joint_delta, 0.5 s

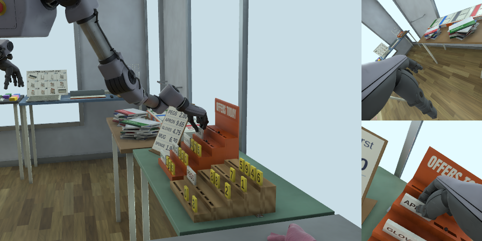R joints 20 16 49 -34 -40 81, 573 -519 165, 22 -10 -97, 50 -85 20, 1, tips 15 38 124, 21 54 125, 5 53 125, -12 43 56, -28 40 51. L joints 24 24 90 24 -77 0, 593 425 346, 0 0 -100, -100 0 0, 96, tips 15 12 123, 26 -105 124, 5 -106 125, -16 -106 122, -40 -102 103. Torso joints 715. Base. Camera -1168 -868 547, 95 24 -19, 24 -97 -2

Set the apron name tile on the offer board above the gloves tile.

R500500499496501503506t500496500i500505500m500505500r500500500l500499500 B500500500
